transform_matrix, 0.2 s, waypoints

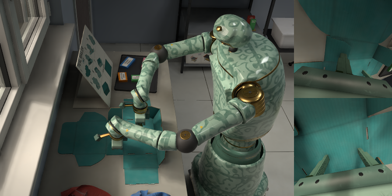R 546 39 735, 0 0 -100, -6 -100 0, 90. L 658 142 748, -1 -41 -91, -5 -91 41, 0. Base. Camera 688 1274 1941, -11 -77 -63, -99 11 4
right matrix: 0.998 -0.062 -0.002 0.546 -0.062 -0.998 0.000 0.039 -0.002 0.000 -1.000 0.735; gripper: 0.090
left matrix: 0.999 -0.050 -0.011 0.658 -0.050 -0.910 -0.412 0.142 0.010 0.412 -0.911 0.748; gripper: 0.000
base: 0.000 0.000 0.000

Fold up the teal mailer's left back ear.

right matrix: 0.998 -0.060 -0.008 0.546 -0.060 -0.998 -0.004 0.038 -0.007 0.004 -1.000 0.725
left matrix: 0.999 -0.052 -0.007 0.663 -0.052 -0.950 -0.309 0.144 0.010 0.309 -0.951 0.781; gripper: 0.028
